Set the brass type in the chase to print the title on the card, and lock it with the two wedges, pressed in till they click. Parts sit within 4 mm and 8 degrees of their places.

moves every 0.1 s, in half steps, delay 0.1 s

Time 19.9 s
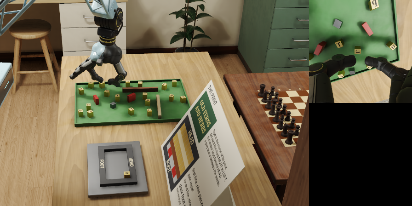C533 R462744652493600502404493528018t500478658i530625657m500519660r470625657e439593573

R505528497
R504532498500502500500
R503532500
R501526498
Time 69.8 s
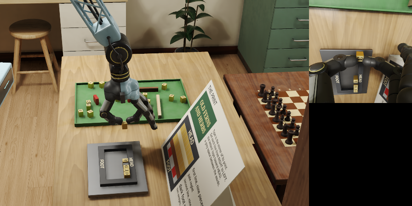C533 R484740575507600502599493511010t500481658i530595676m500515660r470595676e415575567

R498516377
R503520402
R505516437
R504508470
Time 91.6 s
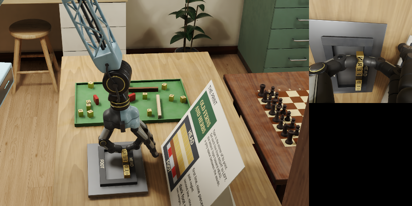C533 R485752556507600501599493512011t500481658i530595676m500515660r470598676e425581558

Ri500517491r500515491
Ri500517490r500516490
Ri500515489r500515489
Ri500511491r500512490
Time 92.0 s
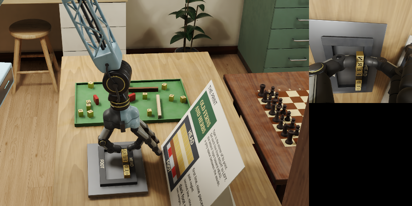C533 R485752556507600501599493512017t500479658i530610668m500519660r470611668e425581558

R500498500i500510492r500509493
R500490500i500507495r500506495
R499478502
R495458506500498500500i500501499
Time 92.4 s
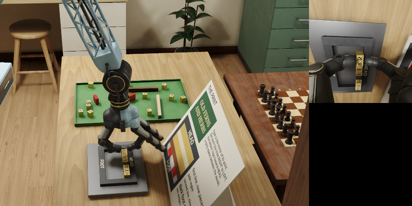C533 R486751556507600501599493512017t500478658i530624658m500519660r470625657e424580558

R488446518500494500500r500503497
R472452547500488500500i500502498
R456468575500480500500i500503497
R444484596500474500500
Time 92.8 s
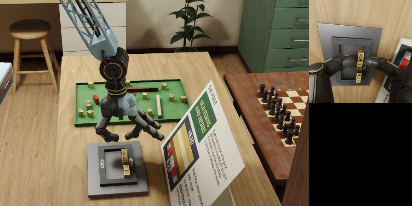C533 R482741561507600501598493517018t500478658i530622659m500519660r470622659e415574561

R436494606500470500500
R433500610500468503500
R433502613500470503500
R434504612502470501500
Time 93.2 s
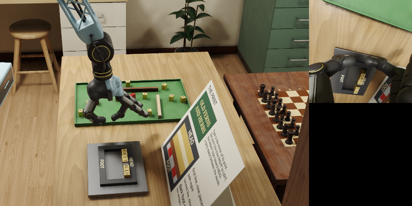C533 R469739583507600502592493537018t500478658i530622659m500519660r470623659e407570569

R433508610502470501500
R439516600502472501500
R449522587502476501500
R467518559502484501500
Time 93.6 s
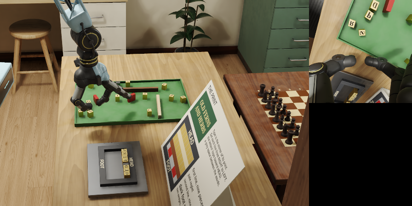C533 R455741606506600503582493557018t500478658i530622659m500519660r470623659e403569579

R481512529502492501500
R492506509
hold
hold
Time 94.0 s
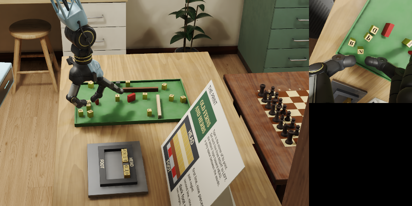C533 R450744615505600504577493563018t500478658i530622659m500519660r470623659e404571584

hold
R503508500500498500500
R504520501
R506530502500500500500
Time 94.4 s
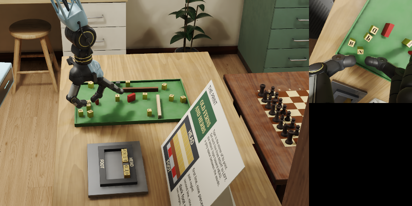C533 R450745615505600504577493563018t500478658i530622659m500519660r470623659e405571584

R506534502
R503532503
R500528500
R500518500
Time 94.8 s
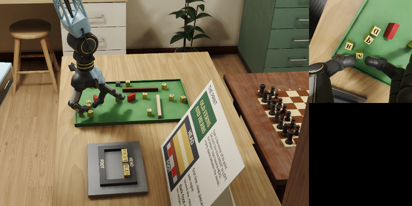C533 R451752615505600504577494563018t500478658i530622659m500519660r470623659e412575588

R500510500
hold
hold
hold
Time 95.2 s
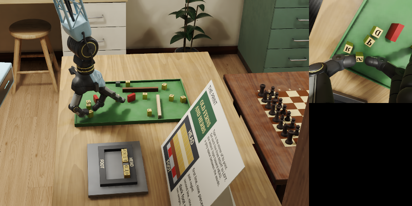C533 R452754615505600504577493563018t500478658i530622659m500519660r470623659e414577590

Rt500504500i500503498m500496500r500502498
Rt500505500m500495500
Rt500505500m500495500
Rt500501500m500495500
Rt500500499i500500501m500497498r500502498
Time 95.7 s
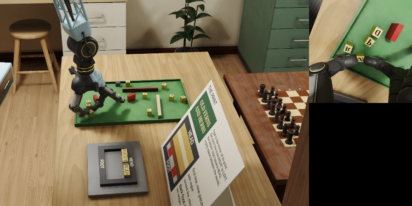C533 R452754615505600504577493563011t500481658i530624657m500516661r470622660e414577590

Rt500502498i500495504m500495497r500499500
Ri500493506r500497502
R500498497t500504498m500495498r500497502
R500494497i500498502m500494497r500499501
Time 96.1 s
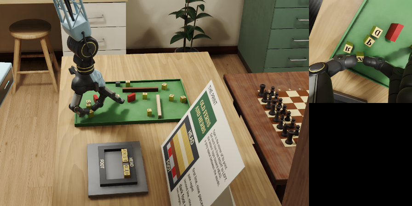C533 R452754615505600504577493563010t500481658i530618663m500515660r470617664e414577589

R500488500i500499501r500499500
R500478500t500505497i500498502m500493496r500499501
R500462500i500496503m500492496r500497502
R502452494500502500500i500495503r500493504
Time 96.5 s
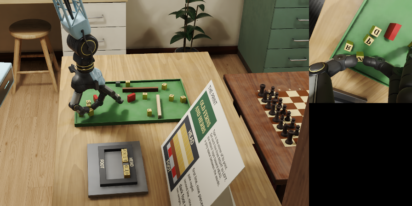C533 R452751615505600504577493563010t500481658i530614666m500515660r470613667e411575588

R507448488500504500500i500496503r500496503
R522458464500510500500
R541472428500520500500i500496502r500503498
R558486398500530500500i500499501
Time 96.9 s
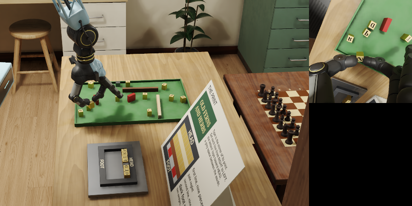C533 R454741612506600504579493560010t500481658i530609669m500515660r470606671e403570581

R569496381500536500500
R571502372500540500500i500497502
R574504369500540500500i500498501r500499501
R570510374499536502500
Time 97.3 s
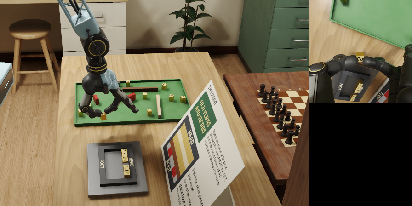C533 R468740588507600503592493538010t500481658i530607671m500515660r470607671e407570570

R564518387498534499500i500499500r500499500
R549520416498526499500i500498501r500501499
R528512450498516499500i500496502
R513506477
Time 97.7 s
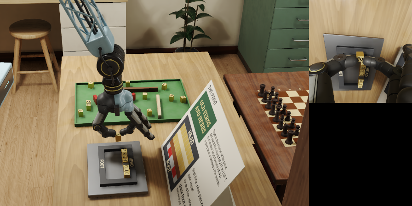C533 R481743564506600502599493515010t500481658i530604672m500515660r470603673e416575561

Ri500496502
R500500500498500499500
Ri500497501
hold
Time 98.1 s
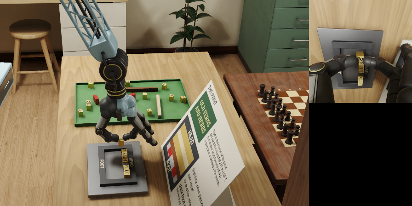C533 R483744561507600501599493512010t500481658i530600674m500515660r470603673e417576561

Ri500497501
R502502501i500496501
R507506501
R513512500
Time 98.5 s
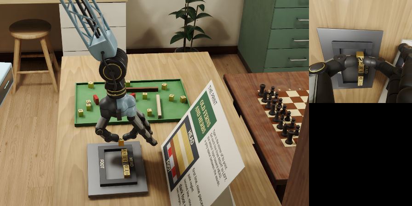C533 R483744561507600501599493512010t500481658i530595676m500515660r470603673e417576561

R510514500
R506514499
R503512497
R503510497
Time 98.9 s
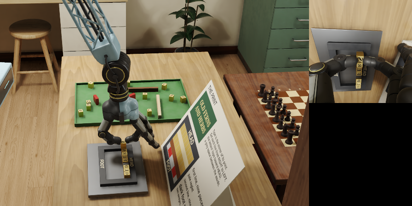C533 R485747561507600501599493512010t500481658i530594676m500515660r470603673e421578561

R501510498
R500512500
R500514500
R500514500
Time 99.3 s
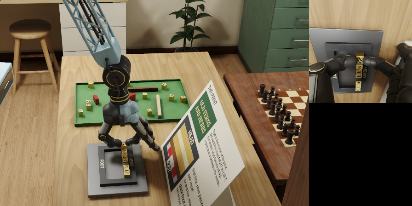C533 R485749561507600501599493512010t500481658i530594676m500514659r470603673e423579561

R502514501
Rt500507497m500494498
R504506501
hold
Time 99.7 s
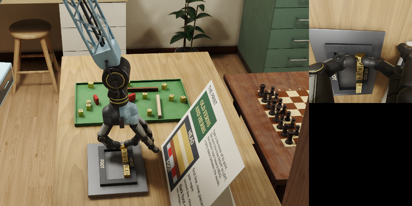C533 R484751561507600501599493512010t500479659i530594676m500513658r470603673e424580561

Rm500497500
hold
hold
R503500500
R501498498
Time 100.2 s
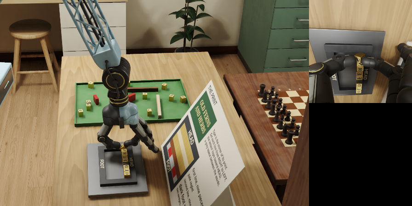C533 R484751561507600501599493512010t500478659i530594676m500512658r470603673e424580561

R498496499
R497496497
R496496499t500508495m500495499
R496496499
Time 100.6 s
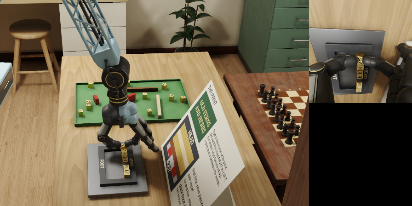C533 R484750560507600501599493512010t500481659i530594676m500515660r470603673e423580560

R496498499
R494498498m500492496
hold
R497498500
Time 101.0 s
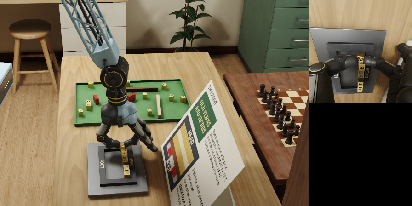C533 R483750560507600501599493512010t500482658i530594676m500516661r470603673e422579560

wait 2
R498500499
hold
R500500500
R500502500
R500504500
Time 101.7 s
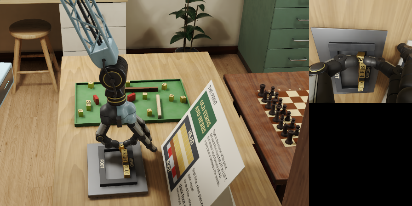C533 R483750560507600501599493512010t500482658i530594676m500516661r470603673e422579560

R500506500
R502506501
R503504503
R504502501
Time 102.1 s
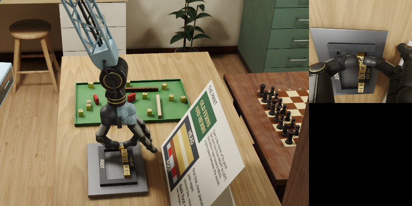C533 R483751560507600501599493512010t500482658i530594676m500516661r470603673e423580560

R504500501
R506500499
R506502499
hold
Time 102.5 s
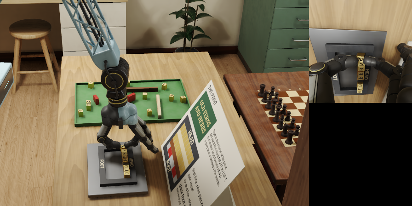C533 R484751560507600501599493512010t500482658i530594676m500516661r470603673e424580560

R504500501
hold
Rt500505497m500491495
hold
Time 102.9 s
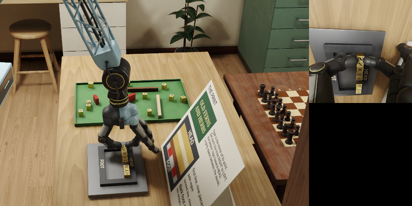C533 R485752560507600501599493512010t500482658i530594676m500515661r470603673e424581560

Rt500504498m500493497r500504498
Rt500501499m500498499r500501499
R500498500t500499500m500501500r500499500
R500490500r500499501
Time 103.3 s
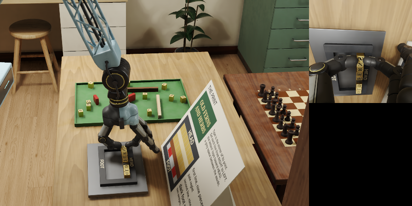C533 R485752560507600501599493512010t500482658i530594676m500515661r470605672e424581560

R499476502t500498500m500502500r500496502
R501458508t500499500i500510495r500505497
R505446525i500516491m500501499r500514490
R516452560501502498500i500521488m500500499r500518487
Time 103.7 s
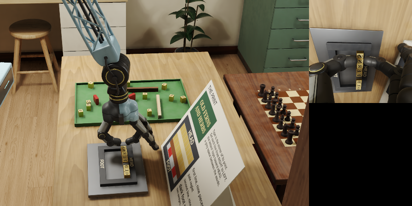C533 R485747561507600501599493512013t500481658i530596675m500517661r470602673e420578561

R526470594500504497500i500516490r500515489
R536488620500504497500i500510493r500509492
R544496635500504497500i500509493r500505495
R550500637500504497500r500503497
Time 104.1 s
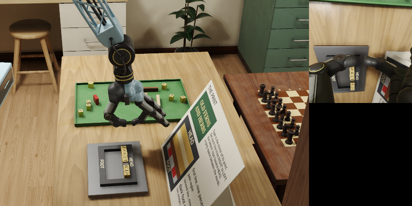C533 R490739579509600501599491510013t500481658i530617663m500517660r470621660e417576571

R557500635501504496500i500505496
R564504633501504496500
R566510627501504496500
R565522616501504496500
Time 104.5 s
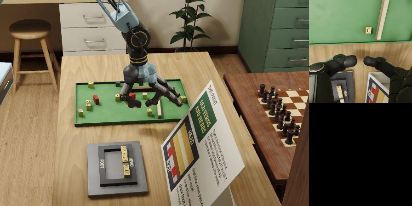C533 R502739608511599500599489506013t500481658i530624657m500517660r470624657e422582588

R559530598502504494500
R542526566
R522516533
R508506509
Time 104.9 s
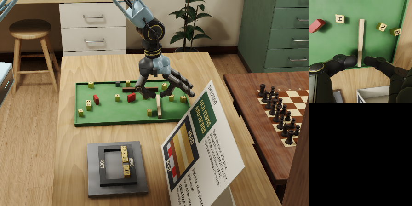C533 R514745629513599500599487504013t500481658i530624657m500517660r470624657e430592601

hold
hold
hold
hold
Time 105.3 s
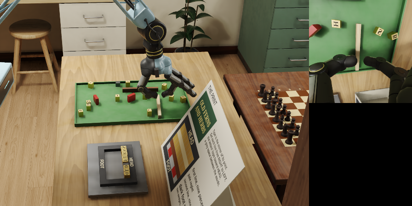C533 R515746631514599501599486504013t500481658i530624657m500517660r470624657e431593602

R500500500
R500504500
R500514500
R500524500
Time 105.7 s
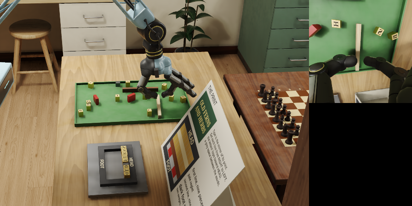C533 R515746631514599501599486504013t500481658i530624657m500517660r470624657e431593602

R499530502
R499532502
R498530499
R501522498
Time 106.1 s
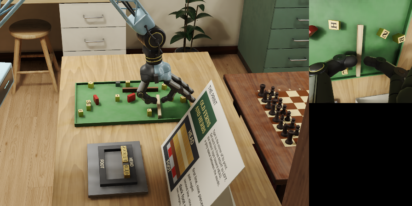C533 R514753631514599501599486504013t500481658i530624657m500517660r470624657e434596604

R500512500
hold
R498502499
hold
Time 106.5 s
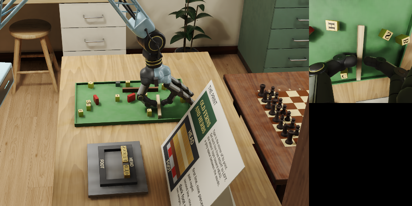C533 R515755631514599501599486504013t500481658i530624657m500517660r470624657e435598604

hold
hold
Rt500503500m500496500
R500500500t500505500m500495500
Rm500495500
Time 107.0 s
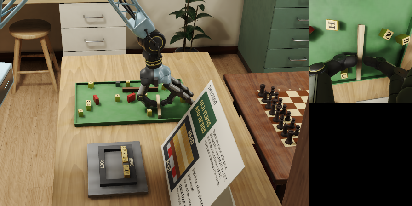C533 R515755631514599501599486504010t500482658i530624657m500515660r470624657e435598604

Rt500504500m500495499
Rt500499500m500498499
Rt500501498i500498502m500496497r500498502
Rt500502498i500493506m500495497r500495504
Rt500503498m500495498r500493506
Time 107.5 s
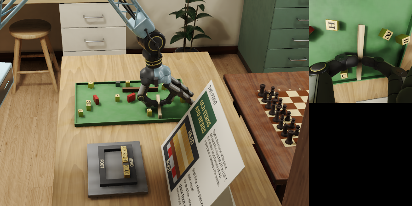C533 R515755631514599501599486504005t500484658i530623658m500512660r470623658e435598604

R500498500i500492506r500492506
R500496500t500504498i500492506m500494497r500492506
R500492500t500505498i500492506m500493497r500492506
R500488500i500492505m500492496r500492505
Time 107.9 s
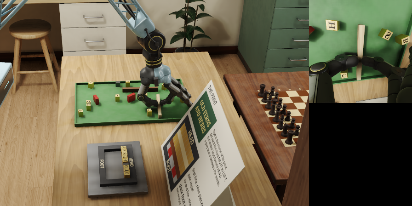C533 R515755631514599501599486504004t500484658i530613666m500512660r470614665e435598604

R500478500i500492505r500492505
R500464500t500505497i500492505r500492505
R497452495i500492505r500492505
R490448490i500493503r500492504
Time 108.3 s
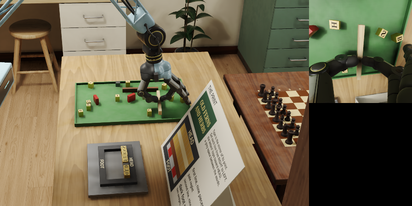C533 R515749631514599501599486504004t500484658i530604672m500512660r470604671e433595603

R477456471i500496502r500492504
R456472443i500497501r500494503
R438486418500498500500i500496501
R429494400500496500500
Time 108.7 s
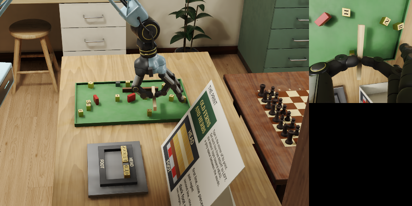C533 R508741622514599501599486504004t500484658i530598675m500512660r470596676e426587598

R428498392499496502500
R432500387
R439500385499498502500
R444498382499496502500
